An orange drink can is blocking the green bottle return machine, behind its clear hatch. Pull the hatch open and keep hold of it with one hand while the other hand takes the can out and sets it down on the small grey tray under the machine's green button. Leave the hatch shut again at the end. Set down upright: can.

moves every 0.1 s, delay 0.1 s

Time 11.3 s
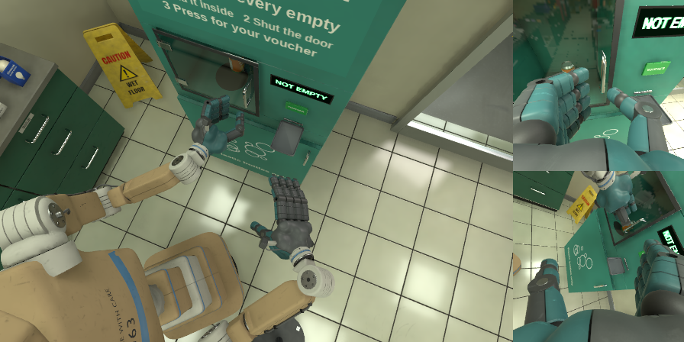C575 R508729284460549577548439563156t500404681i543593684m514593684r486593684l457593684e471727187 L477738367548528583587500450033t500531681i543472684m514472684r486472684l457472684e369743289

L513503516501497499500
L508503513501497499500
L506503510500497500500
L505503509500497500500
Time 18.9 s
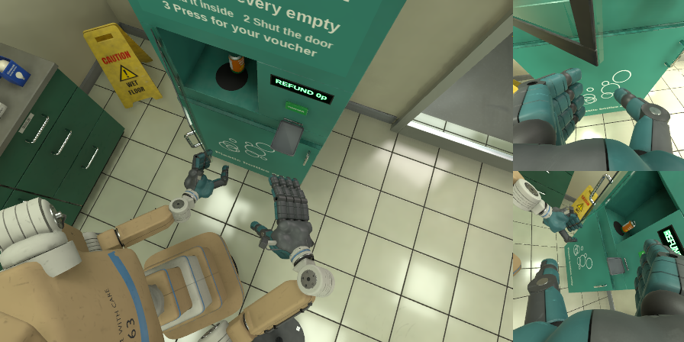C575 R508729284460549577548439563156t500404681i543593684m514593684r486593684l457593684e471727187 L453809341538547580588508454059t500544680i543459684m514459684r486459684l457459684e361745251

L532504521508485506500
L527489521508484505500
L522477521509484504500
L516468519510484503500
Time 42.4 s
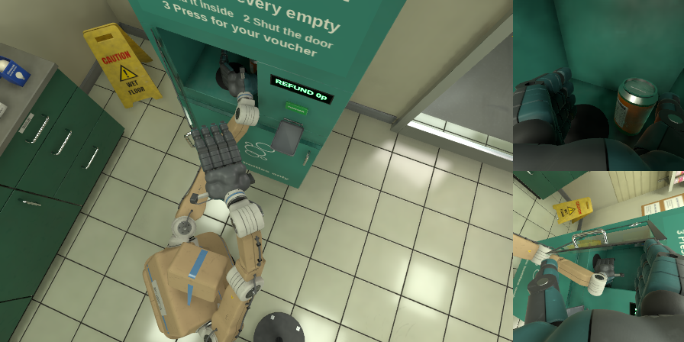C575 R462722323456539581508412547156t500404681i543593683m514593683r486593683l457593683e485765225 L481763436489517598599500511156t500623661i543441688m514441688r486441688l457441688e450822356

Li500504500m500504500r500504500l500504500
Li500504500m500504500r500504500l500504500
Li500504500m500504500r500504500l500504500
Li500504500m500504500r500504500l500504500
Li500504500m500504500r500504500l500504500
Li500504500m500504500r500504500l500504500
Li500504500m500504500r500504500l500504500
Li500504500m500504500r500504500l500504500
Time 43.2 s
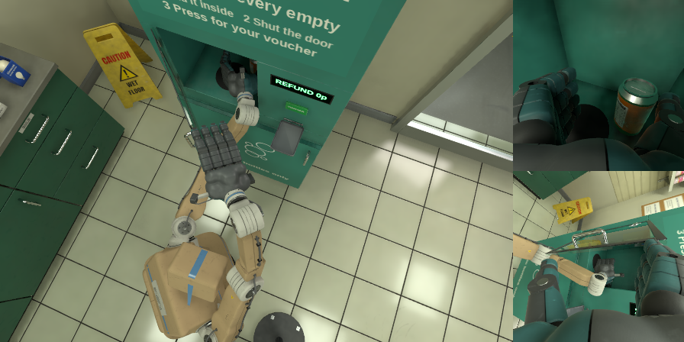C575 R462722323456539581508412547156t500404681i543593683m514593683r486593683l457593683e485765225 L481763436489517598599500511148t500623661i543450688m514450688r486450688l457450688e450821356

Li500504500m500504500r500504500l500504500
Li500504500m500504500r500504500l500504500
Li500504500m500504500r500504500l500504500
Li500504500m500504500r500504500l500504500
Li500504500m500504500r500504500l500504500
Li500504500m500504500r500504500l500504500
Li500504500m500504500r500504500l500504500
Li500504500m500504500r500504500l500504500
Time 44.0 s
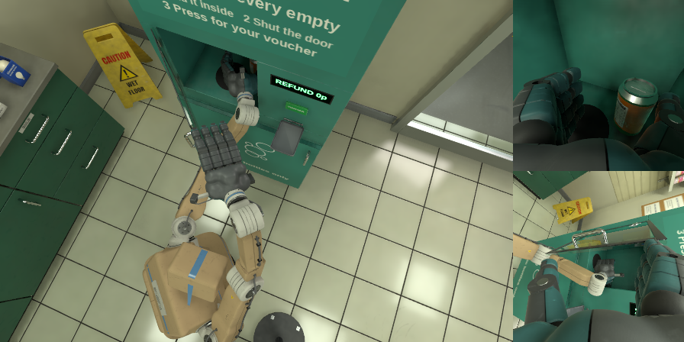C575 R462722323456539581508412547156t500404681i543593683m514593683r486593683l457593683e485765225 L481763436489517598599500511139t500623661i543458688m514458688r486458688l457458688e450821356

Li500504500m500504500r500504500l500504500
Li500504499m500504499r500504499l500504499
Li500504499m500504499r500504499l500504499
Li500504499m500504499r500504499l500504499
Li500504499m500504499r500504499l500504499
Li500504499m500504499r500504499l500504499
Ri500501500 Li500504499m500504499r500504499l500504499
Ri500501500 Li500504499m500504499r500504499l500504499
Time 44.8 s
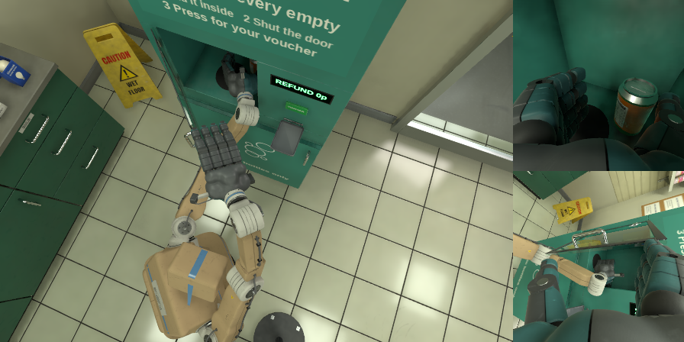C575 R462722323456539581508412547156t500404681i543593683m514593683r486593683l457593683e485765225 L481763436489517598599500511130t500623661i543467686m514467686r486467686l457467686e450821356

Ri500500499 Li500504499m500504499r500504499l500504499
Ri500500499 Li500504499m500504499r500504499l500504499
Ri500500499 Li500504499m500504499r500504499l500504499
Ri500501500 Li500504499m500504499r500504499l500504499
Ri500501500 Li500504499m500504499r500504499l500504499
Ri500500501 Li500504499m500504499r500504499l500504499
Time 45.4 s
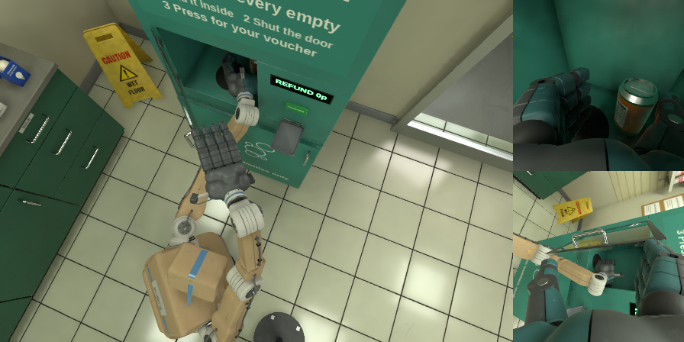C575 R462722323456539581508412547156t500404681i543593683m514593683r486593683l457593683e485765225 L481763436489517598599500511122t500623661i543475685m514475685r486475685l457475685e450822356

Ri500500501 Li500504499m500504499r500504499l500504499
Ri500499500 Li500504499m500504499r500504499l500504499
Ri500500499 Li500504499m500504499r500504499l500504499
Ri500500499 Li500504499m500504499r500504499l500504499
Ri500501500 Li500504499m500504499r500504499l500504499
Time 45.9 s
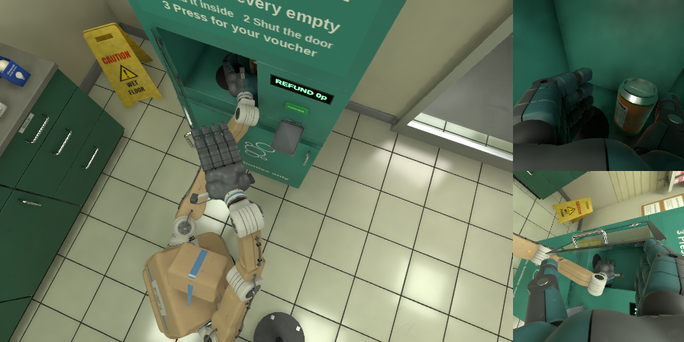C575 R462722323456539581508412547156t500404681i543593683m514593683r486593683l457593683e485765225 L481763436489517598599500511117t500623661i543480683m514480683r486480683l457480683e450821356

Ri500501500 Li500504499m500504499r500504499l500504499
Ri500500501 Li500504499m500504499r500504499l500504499
Ri500499500 Li500504499m500504499r500504499l500504499
Ri500499500 Li500504499m500504499r500504499l500504499
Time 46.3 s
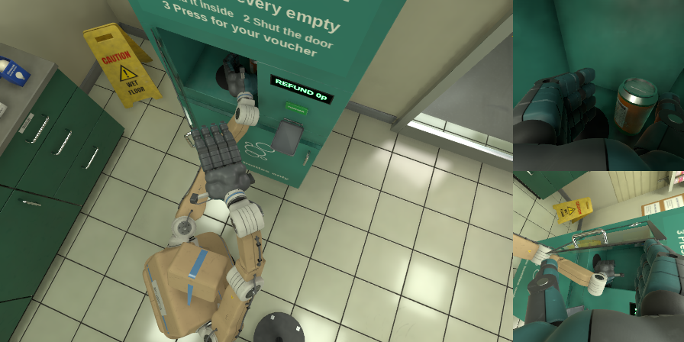C575 R462722323456539581508412547156t500404681i543593684m514593684r486593684l457593684e485765225 L481763436489517598599500511113t500623661i543484682m514484682r486484682l457484682e450822356

Ri500499500 Li500504499m500504499r500504499l500504499
Ri500501500 Li500504499m500504499r500504499l500504499
Ri500501500 Li500504499m500504499r500504499l500504499
Ri500501500 Li500504499m500504499r500504499l500504499
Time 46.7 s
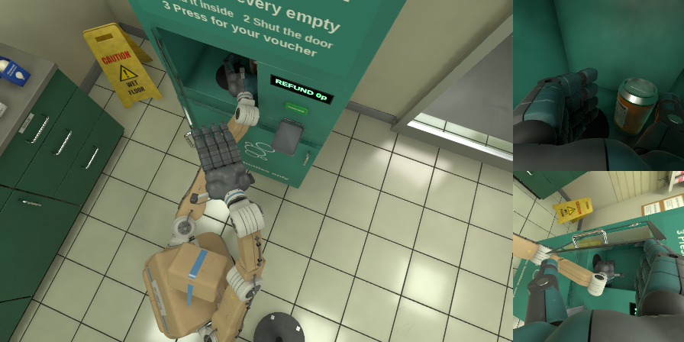C575 R462722323456539581508412547156t500404681i543593683m514593683r486593683l457593683e485765225 L481763436489517598599500511109t500623661i543489681m514489681r486489681l457489681e450821356

Ri500499500 Li500504499m500504499r500504499l500504499
Ri500499500 Li500503498m500503498r500503498l500503498
Ri500499500 Li500503498m500503498r500503498l500503498
Ri500499500 Li500503498m500503498r500503498l500503498
Ri500500501 Li500503498m500503498r500503498l500503498
Ri500500501 Li500503498m500503498r500503498l500503498
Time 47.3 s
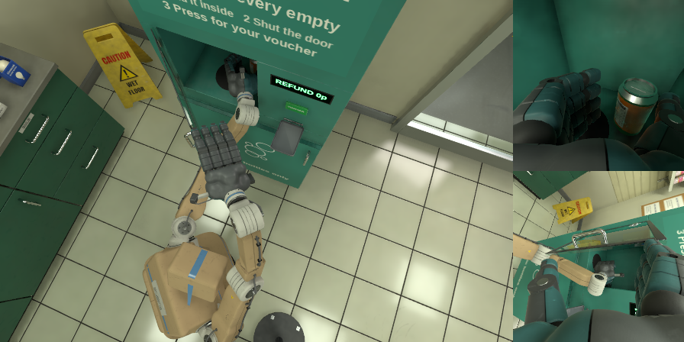C575 R462722323456539581508412547156t500404681i543593683m514593683r486593683l457593683e485765225 L481763436489517598599500511103t500623661i543494679m514494679r486494679l457494679e450821356

Ri500500501 Li500503498m500503498r500503498l500503498
Ri500500499 Li500503498m500503498r500503498l500503498
Ri500500499 Li500503498m500503498r500503498l500503498
Ri500500499 Li500503498m500503498r500503498l500503498
Ri500499500 Li500503498m500503498r500503498l500503498
Ri500500501 Li500503498m500503498r500503498l500503498
Ri500500501 Li500503498m500503498r500503498l500503498
Ri500500501 L500498499i500503498m500503498r500503498l500503498
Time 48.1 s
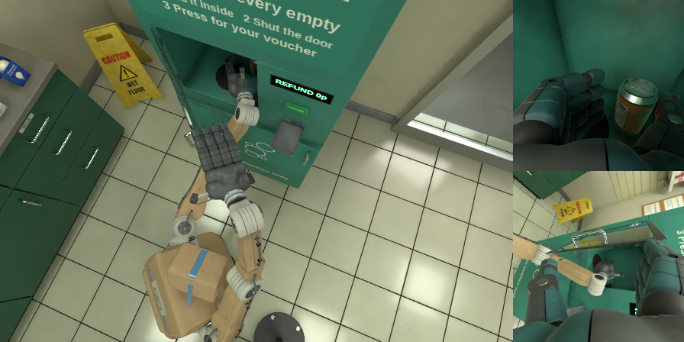C575 R462722323456539581508412547156t500404681i543593683m514593683r486593683l457593683e485765225 L481763436489517598599500511096t500623661i543501674m514501674r486501674l457501674e450821356

Ri500499500 L501498503502501500500i500503498m500503498r500503498l500503498
Ri500499500 L502498507503502500500i500503498m500503498r500503498l500503498
Ri500499500 L502499509504503500500i500503498m500503498r500503498l500503498
Ri500500499 L502499508505503500500i500503498m500503498r500503498l500503498
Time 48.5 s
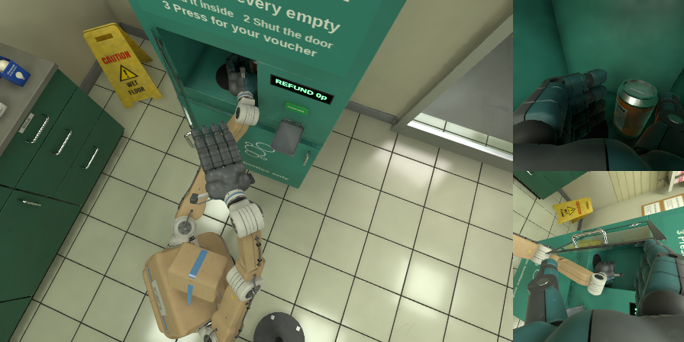C575 R462722323456539581508412547156t500404681i543593684m514593684r486593684l457593684e485765225 L482763438491515598600500509093t500623661i543504672m514504672r486504672l457504672e449822356

Ri500501500 L501499507504503500500i500503498m500503498r500503498l500503498
Ri500501500 L501498506503502500500i500503498m500503498r500503498l500503498
Ri500501500
Ri500500499
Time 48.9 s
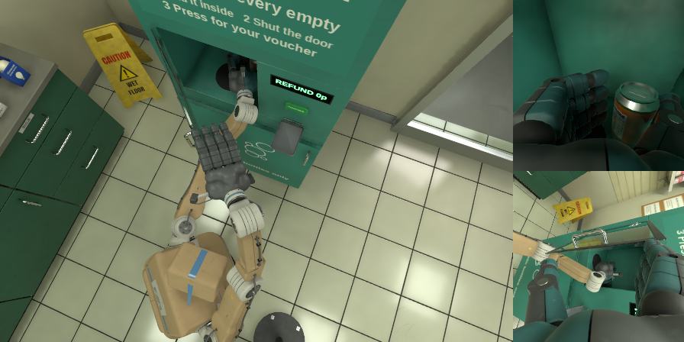C575 R462722323456539581508412547156t500404681i543593683m514593683r486593683l457593683e485765225 L483763442494509599600500506090t500623661i543507670m514507670r486507670l457507670e445824358

Ri500499500 Li500501499m500501499r500501499l500501499
Ri500499500
Ri500500501 L499498499i500503498m500503498r500503498l500503498
Ri500500501 Li500503498m500503498r500503498l500503498
Ri500500501 Li500503498m500503498r500503498l500503498
Ri500500499 Li500503498m500503498r500503498l500503498
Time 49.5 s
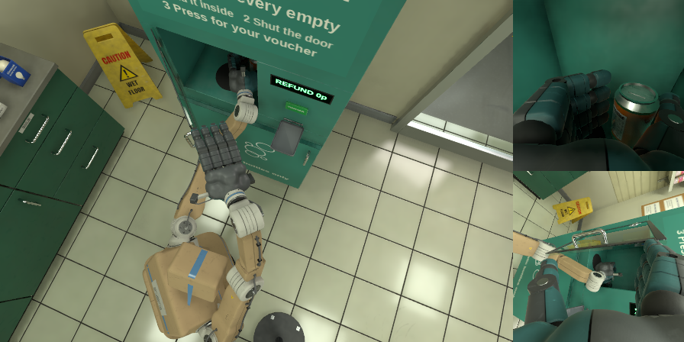C575 R462722323456539581508412547156t500404681i543593684m514593684r486593684l457593684e485765225 L483763442494509599600500506087t500623661i543510668m514510668r486510668l457510668e444825358

Ri500500499 Li500502498m500502498r500502498l500502498
Ri500500499
Ri500501500 Li500501499m500501499r500501499l500501499
Ri500500501 Li500501499m500501499r500501499l500501499
Ri500500501 Li500501499m500501499r500501499l500501499
Ri500499500 Li500501499m500501499r500501499l500501499
Ri500499500 Li500501499m500501499r500501499l500501499
Ri500500499
Ri500500499
Ri500501500 Li500500499m500500499r500500499l500500499
Ri500501500
Ri500500501 Li500501499m500501499r500501499l500501499
Ri500499500 Li500501499m500501499r500501499l500501499
Ri500499500
Ri500499500
Ri500501500 Li500500499m500500499r500500499l500500499
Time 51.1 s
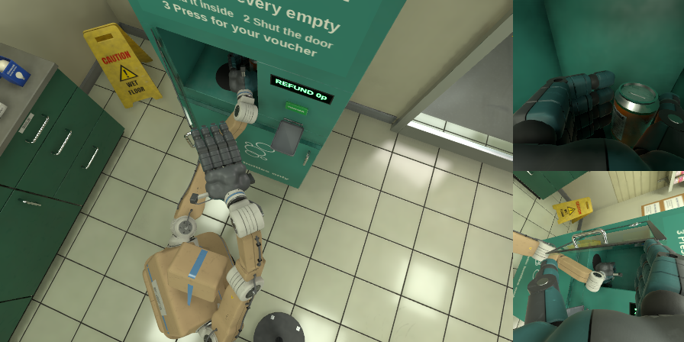C575 R462722323456539581508412547156t500404681i543593684m514593683r486593683l457593683e485765225 L483763442494509599600500506082t500623661i543515662m514515662r486515662l457515662e444825358

Ri500501500
Ri500501500 Li500501499m500501499r500501499l500501499
Ri500499500 Li500501499m500501499r500501499l500501499
Ri500499500
Ri500499500 Li500502498m500502498r500502498l500502498
Ri500501500 Li500503498m500503498r500503498l500503498
Ri500501500 Li500503498m500503498r500503498l500503498
Ri500501500 Li500503498m500503498r500503498l500503498
Ri500499500 Li500503498m500503498r500503498l500503498
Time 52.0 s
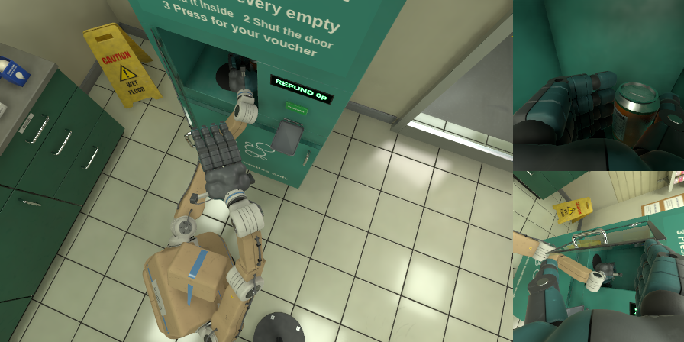C575 R462722323456539581508412547156t500404681i543593683m514593683r486593683l457593683e485765225 L483763442494509599600500506079t500623661i543518660m514518660r486518660l457518660e444825358

Ri500499500 Li500502498m500502498r500502498l500502498
Ri500499500
Ri500501500
Ri500501500
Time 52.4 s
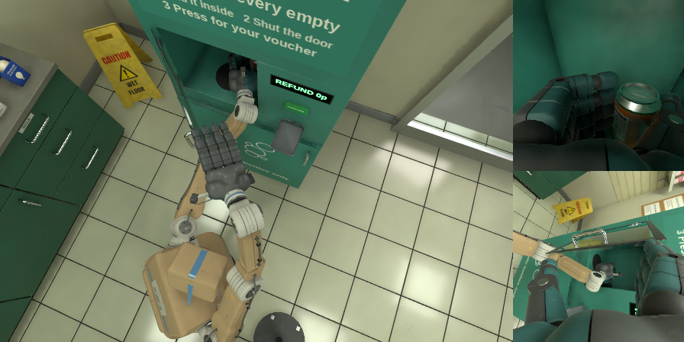C575 R462722323456539581508412547156t500404681i543593683m514593683r486593683l457593683e485765225 L483763442494509599600500506078t500624660i543520659m514520659r486520659l457520659e444825358

Ri500501500
Ri500499500
Ri500499500
Ri500499500
Ri500501500
Ri500501500 L498495498
Ri500501500 L497493497
Ri500499500 L495491494500498500500
Ri500499500 L493491492500497500500
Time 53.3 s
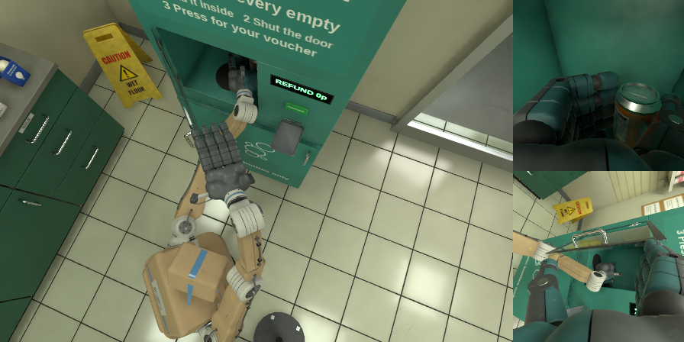C575 R462722323456539581508412547156t500404681i543593684m514593684r486593684l457593684e485765225 L482761441493509599600500507078t500624660i543520658m514520658r486520658l457520658e445823358

Ri500499500 L492493490500496500500
Ri500501500 L492494490501496500500
Ri500501500 L495496493
Ri500501500 L498497497500499500500
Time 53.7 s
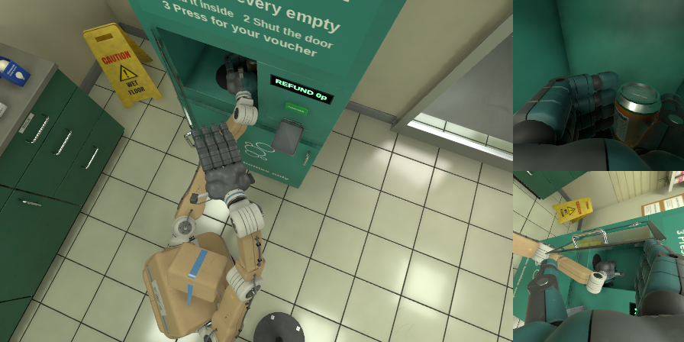C575 R462722323456539581508412547156t500404681i543593683m514593683r486593683l457593683e485765225 L479760438489508599599500511078t500624660i543520658m514520658r486520658l457520658e446823357

Ri500499500
Ri500499500
Ri500499500 L498497497
Ri500500501 L494495489501498500500
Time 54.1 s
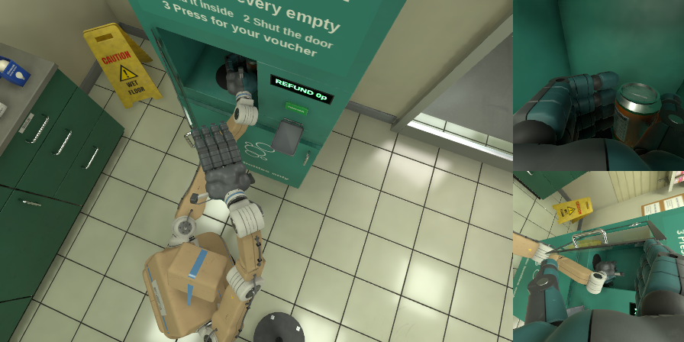C575 R462722323456539581508412547156t500404681i543593683m514593683r486593683l457593683e485765225 L479760438488508599599500512078t500624660i543520658m514520658r486520658l457520658e447823357

Ri500500501 L489493480502496500500
Ri500500501 L488493476502495500500
Ri500499500 L487493475502495500500
Ri500500499 L486492472501495500500
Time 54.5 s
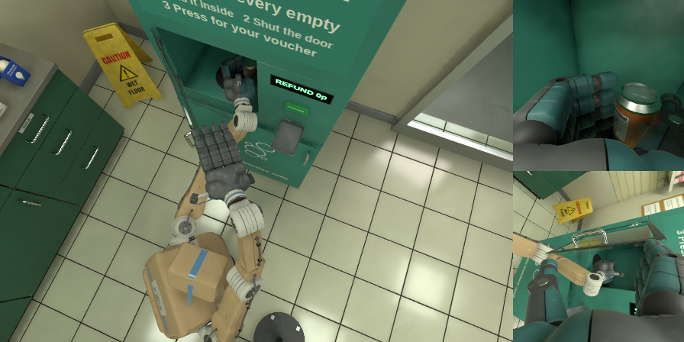C575 R462722323456539581508412547156t500404681i543593684m514593684r486593684l457593684e485765225 L475757430483505598599500517078t500624660i543520658m514520658r486520658l457520658e447824357

Ri500500499 L485491469502494501500
Ri500499500 L484491466502494501500
Ri500500501 L483491464502493500500
Ri500500501 L482490460503493500500
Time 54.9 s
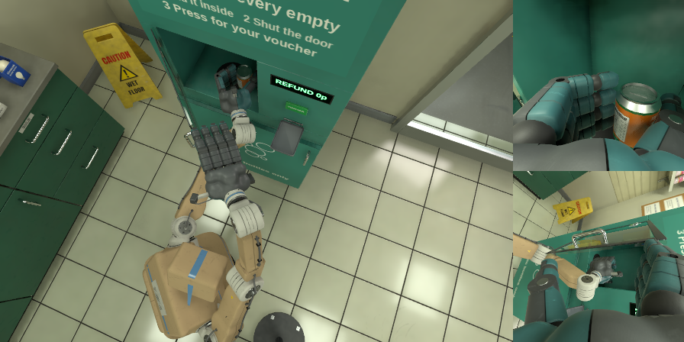C575 R462722323456539581508412547156t500404681i543593683m514593683r486593683l457593683e485765225 L469754416475502597597501525078t500624660i543520658m514520658r486520658l457520658e448825356

Ri500499500 L482490457503494501500
Ri500499500 L483490454502494500500
L485490452502495500500
L489492450502497500500
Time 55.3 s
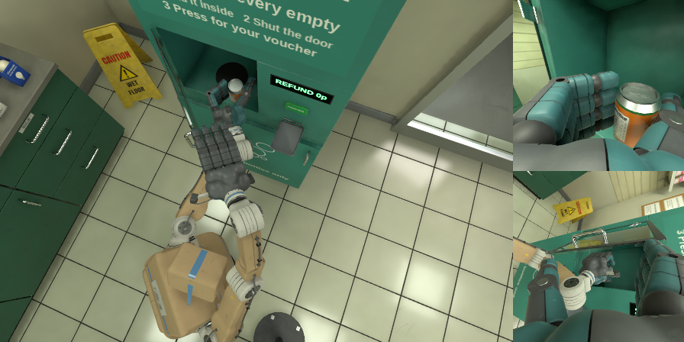C575 R462722323456539581508412547156t500404681i543593683m514593683r486593683l457593683e485765225 L461750394468497595595500532078t500624660i543520658m514520658r486520658l457520658e457826352

L494493450502499500500
L504494452501503500500
L515496457499506499500
L528498465498507499500
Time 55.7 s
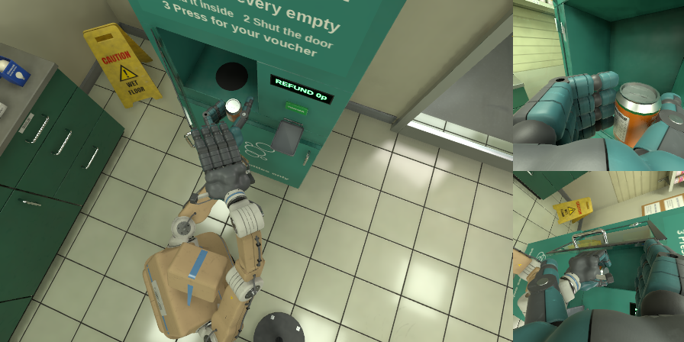C575 R462722323456539581508412547156t500404681i543594683m514594683r486594683l457594683e484765225 L462749376471495596596500529078t500624660i543520658m514520658r486520658l457520658e469825344

L538499474497508500500
L543500482497509500500
L544500485497509499500
L544501488497509499500
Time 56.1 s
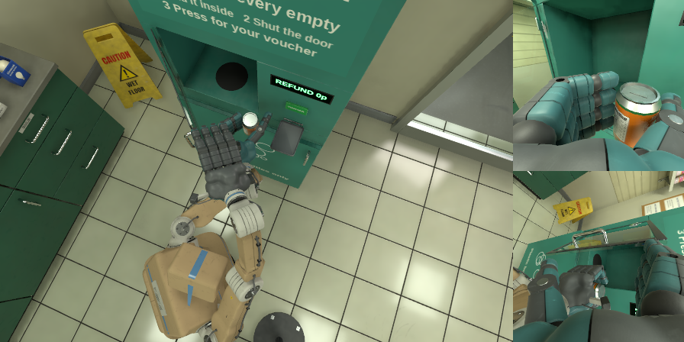C575 R462722323456539581508412547156t500404681i543594683m514594683r486594683l457594683e484764225 L479749366484500599599500516078t500624660i543520658m514520658r486520658l457520658e485825328

L545502490497509500500
L544503492497508500500
L543504494497507500500
L537505498497505500500
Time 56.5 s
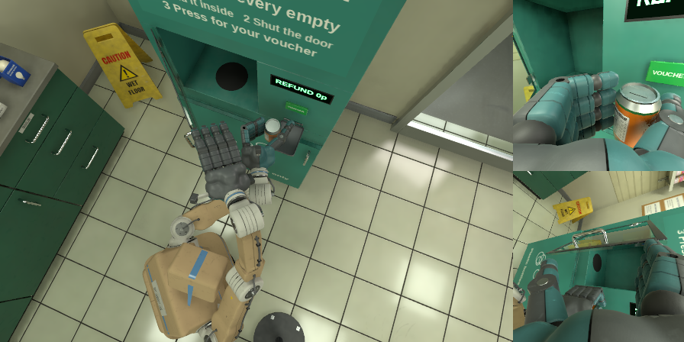C575 R462722323456539581508412547156t500404681i543594683m514594683r486594683l457594683e484765225 L499751362496505600600500504078t500624660i543520658m514520658r486520658l457520658e492825317

L528505501
L514502501
hold
L499497499500501499500
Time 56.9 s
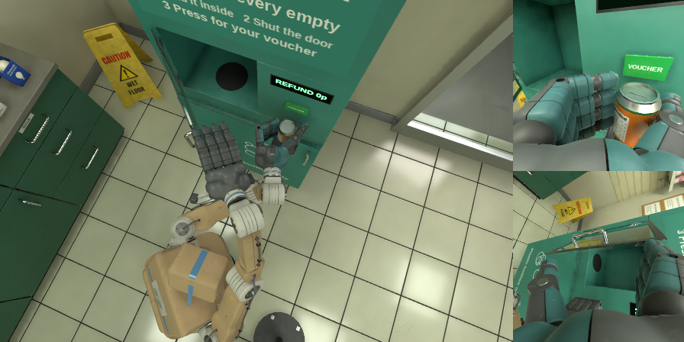C575 R462722323456539581508412547156t500404681i543594683m514594683r486594683l457594683e484765225 L510754363499508600600500501078t500624660i543520658m514520658r486520658l457520658e494825313

Ri500499501
L499498498500501500500
hold
L499499499
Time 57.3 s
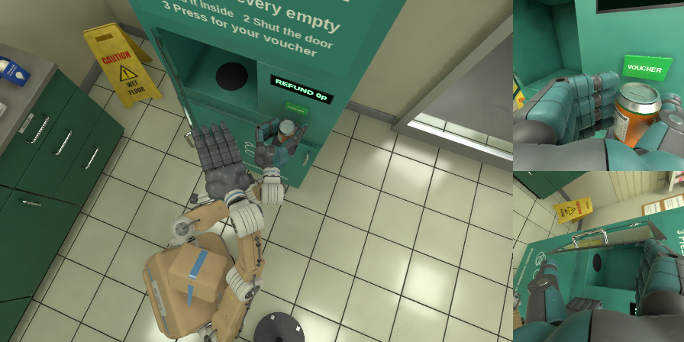C575 R462722323456539581508412547156t500404681i543593684m514593684r486593684l457593684e484765225 L510754363500508600600500500078t500624660i543520658m514520658r486520658l457520658e494825313

L500504499500499501500
L502509497
L503510497500499501500
L501508498499498501500
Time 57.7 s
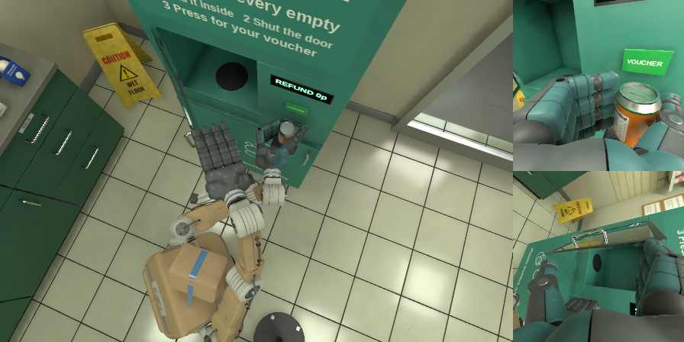C575 R462722323456539581508412547156t500404681i543593684m514593684r486593684l457593684e484765225 L511757362499508600600501501078t500624660i543520658m514520658r486520658l457520658e494828313

L500505498
L500503498
L499500499
hold
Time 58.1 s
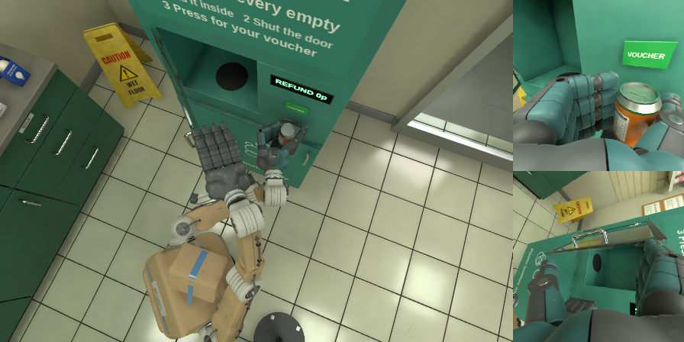C575 R462722323456539581508412547156t500404681i543593684m514593684r486593684l457593684e484765225 L511760362497509600600502502079t500624660i543520658m514520658r486520658l457520658e494830312

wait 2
Li500497502m500497502r500497502l500497502
hold
Li500497502m500497502r500497502l500497502
Ri500498501 Li500497502m500497502r500497502l500497502
